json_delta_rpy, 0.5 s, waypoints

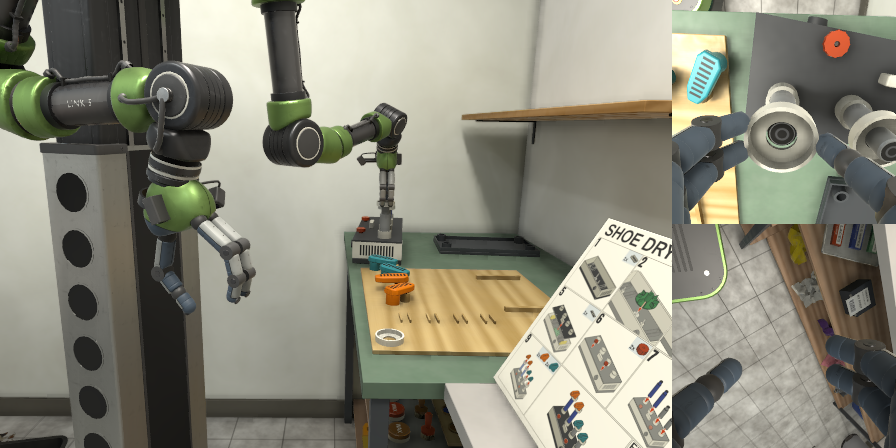R 199 -219 191, 37 0 -93, 93 0 37, 60, tips 0 -39 145, 12 38 146, -12 38 146. L 215 635 188, 1 1 -100, -28 96 0, 46, tips 0 31 145, 12 -32 146, -12 -32 147. Base. Camera 520 -685 396, -32 92 -21, 94 33 1

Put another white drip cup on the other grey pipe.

{"right": {"position": {"x": 0.0, "y": 0.1, "z": 0.0}, "grip": 0.48, "thumb": {"thumb_x": 0.0, "thumb_y": -0.5, "thumb_z": -0.2}, "index": {"index_x": 0.0, "index_y": -0.2, "index_z": 0.1}, "middle": {"middle_x": 0.0, "middle_y": -0.2, "middle_z": 0.1}}, "left": {"position": {"x": -0.2, "y": 0.2, "z": -25.4}, "grip": 0.25, "thumb": {"thumb_x": 0.0, "thumb_y": -7.6, "thumb_z": -1.5}, "index": {"index_x": 0.0, "index_y": 7.0, "index_z": -1.0}, "middle": {"middle_x": 0.0, "middle_y": 5.4, "middle_z": -0.7}}, "base": {"forward": 0.0, "left": -0.1, "turn_left": 0.0}}
